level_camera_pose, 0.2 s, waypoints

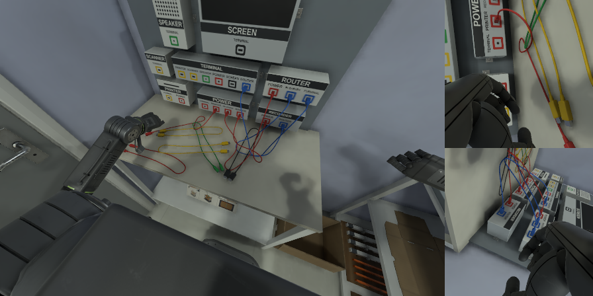R 495 339 221, 39 42 82, -90 0 43, 13, tips 15 22 90, 15 57 91, 6 36 62, -8 34 55, -18 33 50. L -305 458 475, -45 71 54, -77 1 -64, 11, tips 15 -23 90, 15 -56 91, 5 -36 62, -8 -33 56, -18 -33 50. Base. Head 21 52. Camera 1395, 0 79 61, 100 0 0
R624585305539542582410500543013t500500500i500500500m500500500r500500500l500500500 L424615369455571554423501436011t500500500i500500500m500500500r500500500l500500500 B500500500 E500500

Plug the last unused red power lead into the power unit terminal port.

Ri500500501 L401621360440575527459500409012t500499500l500500499
